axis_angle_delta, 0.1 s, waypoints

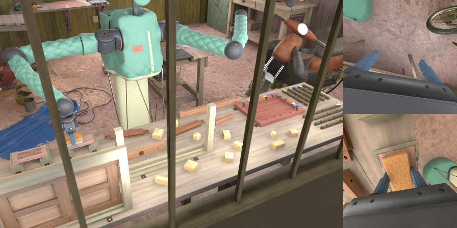R 538 -637 74, 0 0 -100, -100 8 0, 54. L 245 767 284, 0 0 -100, 0 100 0, 110. Base. Camera 1905 -814 1038, -73 43 -54, 51 86 0

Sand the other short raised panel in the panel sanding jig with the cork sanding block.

right position: 0.5 6.1 -0.9; rotation: -0.07 0.58 0.81 0.4; gripper: 4.4
left position: 0.2 -0.1 0.0
base: 0.0 0.0 0.0
